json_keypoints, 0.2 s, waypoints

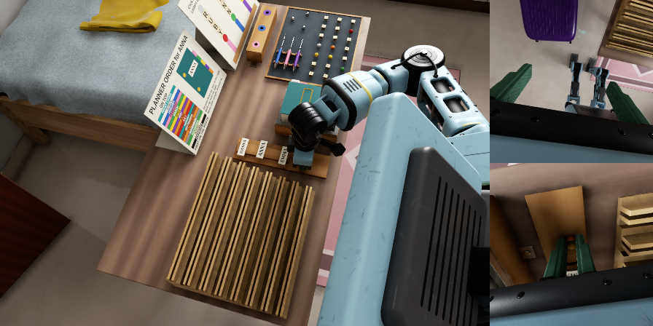R 424 -341 26, 0 1 -100, -9 100 1, 14. L 370 224 389, 0 0 -100, 0 -100 0, 110. Base. Camera 356 151 1036, 20 -40 -89, -95 -29 -9
{"right": {"points": [424.8, -342.6, 146.0, 425.9, -358.4, 25.8, 422.9, -324.1, 26.2]}, "left": {"points": [369.6, 224.5, 508.7, 369.8, 159.4, 388.7, 369.6, 289.4, 388.6]}, "base": [0.0, 0.0, 0.000]}

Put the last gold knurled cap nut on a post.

{"right": {"points": [425.3, -342.8, 162.2, 425.3, -351.3, 42.1, 423.6, -331.2, 42.4]}, "left": {"points": [369.6, 224.6, 508.7, 369.8, 159.5, 388.7, 369.6, 289.5, 388.6]}}
